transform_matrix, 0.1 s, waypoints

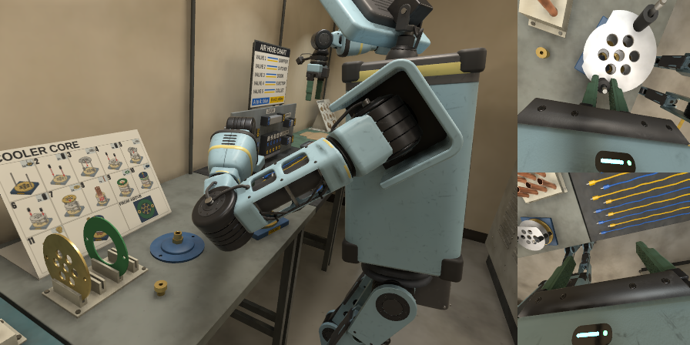R 339 -369 406, 0 0 -100, 0 -100 0, 110. L 377 64 139, 3 -34 -94, -100 -8 0, 20. Base. Camera -27 836 493, 41 -85 -32, -89 -46 9
right matrix: 1.000 -0.002 0.002 0.339 -0.002 -1.000 -0.001 -0.369 0.002 0.001 -1.000 0.406; gripper: 0.110
left matrix: 0.078 -0.997 0.028 0.377 -0.938 -0.083 -0.336 0.064 0.338 0.000 -0.941 0.139; gripper: 0.020
base: 0.000 0.000 0.000

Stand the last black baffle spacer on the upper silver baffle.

right matrix: 1.000 -0.002 0.004 0.339 -0.002 -1.000 0.001 -0.368 0.004 -0.001 -1.000 0.405
left matrix: 0.078 -0.996 0.032 0.377 -0.938 -0.085 -0.336 0.064 0.337 -0.004 -0.941 0.139; gripper: 0.035
